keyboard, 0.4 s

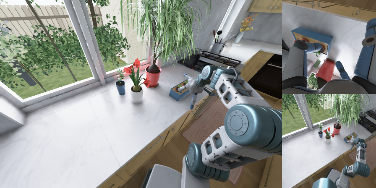R 336 455 511, 1 87 50, -100 3 -3, 68, tips 0 -43 157, 123 0 138, 0 43 157, -124 0 138. Base. Head 30 43. Camera 1556, 0 69 73, 100 0 0

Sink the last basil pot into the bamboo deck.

> a1 r2 s6
